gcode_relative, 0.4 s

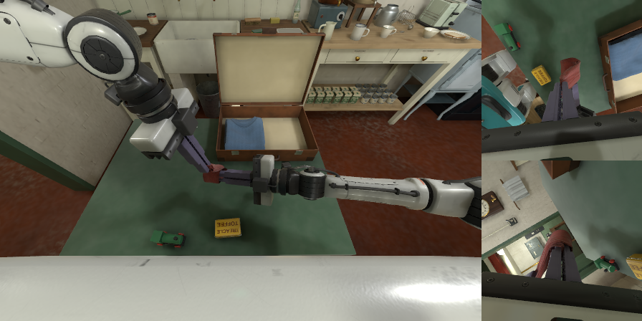R 380 72 143, 23 94 -24, -63 -4 -77, 4. L 356 90 232, -1 -25 -97, 97 -23 4, 4. Base. Head 0 55. Camera 142 0 560, 57 0 -82, 0 -100 0

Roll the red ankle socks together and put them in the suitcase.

T1 G91 G1 X0.0 Y0.0 Z0.0 A0.0 B0.0 C0.0 S0.3
T2 G91 G1 X-16.4 Y6.3 Z-22.5 A0.0 B0.0 C0.0 S0.0
